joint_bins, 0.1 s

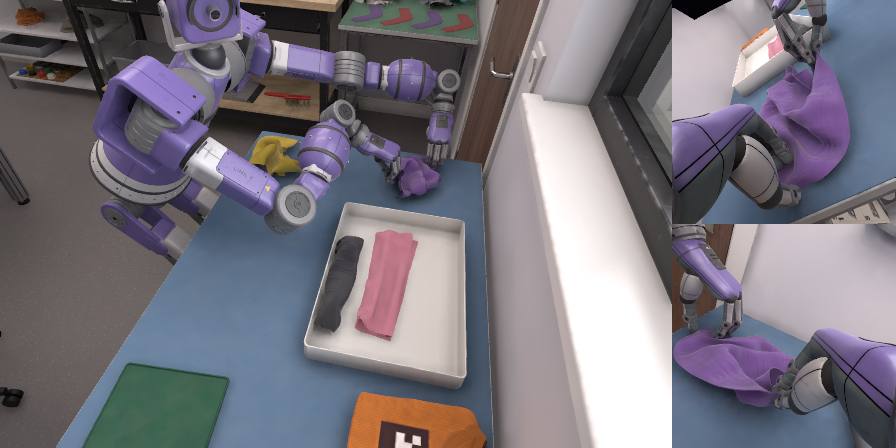R joints 87 2 -72 101 5 -97 83, 525 132 54, 22 15 -96, 97 -10 21, 0, tips 13 41 125, 22 49 125, 3 49 126, -13 47 121. L joints 103 28 -43 24 89 -92 -95, 630 279 17, 0 -6 -100, -10 99 -6, 27, tips 15 -21 125, 21 -63 125, 4 -63 126, -12 -63 121. Torso joints 331. Base. Camera 579 -829 762, -15 71 -69, 97 23 3

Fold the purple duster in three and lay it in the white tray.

128 128 128 128 128 128 128 0 128 128 128 128 128 128 128 128 128 128 128 128 128 128 128 129 128 128 129 39 128 127 128 128 129 128 128 129 128 128 129 128 128 128 128 128
